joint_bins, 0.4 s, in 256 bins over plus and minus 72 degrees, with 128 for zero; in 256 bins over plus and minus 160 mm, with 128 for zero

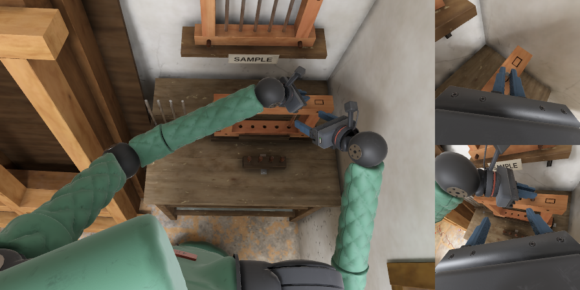R joints -11 24 25 138 60 -83 -12, 549 -390 421, 66 44 -61, 45 -88 -15, 78. L joints 40 -2 -64 92 30 -60 8, 679 -406 331, 33 -68 -65, -90 -44 0, 11. Torso joints 945. Base. Camera 141 -118 1271, 35 0 -94, 2 -100 0

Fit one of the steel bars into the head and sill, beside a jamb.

128 128 128 128 128 128 128 181 126 128 127 126 127 131 127 0 128 128 128 128
